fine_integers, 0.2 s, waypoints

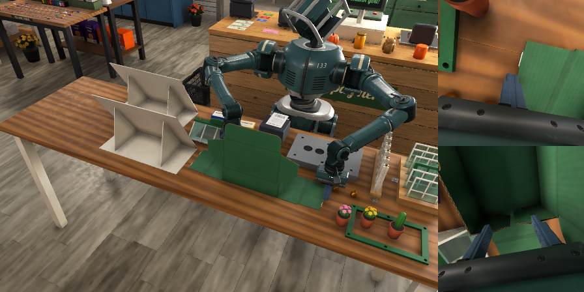R 553 -185 88, 0 1 -100, 100 -2 0, 71. L 563 220 14, 15 1 -99, -1 -100 -1, 0. Base. Camera 1542 200 960, -72 -32 -62, -40 91 0
55315,-18495,8792,-22466,-21922,-74,7129,56331,21966,1360,-31237,95,-2431,0,0,0,0

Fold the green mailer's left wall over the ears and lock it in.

55271,-18565,7894,-22394,-21865,72,7157,56488,21396,2097,-31930,11,-2541,0,-8,-15,-4
